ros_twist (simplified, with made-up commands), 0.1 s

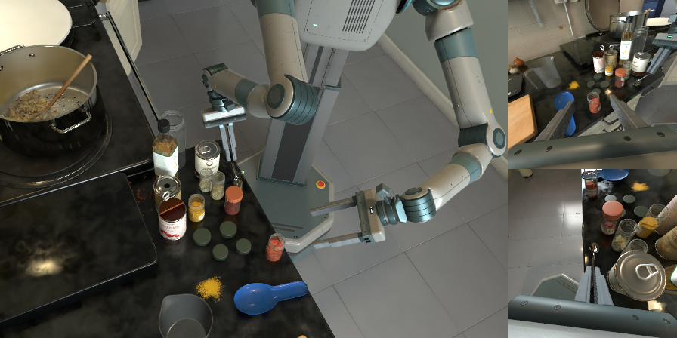R 367 -248 56, 42 29 -86, 37 -92 -13, 8. L 648 10 172, 9 -83 -55, -99 -11 0, 85. Camera 1240 -211 1178, -60 3 -80, -11 99 12

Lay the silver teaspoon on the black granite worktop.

right_twist: {linear: {x: -0.005, y: -0.004, z: -0.065}, angular: {x: 0.00, y: 0.00, z: 0.00}}
right_gripper: {position: 0.000}
left_twist: {linear: {x: 0.000, y: 0.000, z: 0.000}, angular: {x: 0.00, y: 0.00, z: 0.00}}
left_gripper: {position: 0.085}
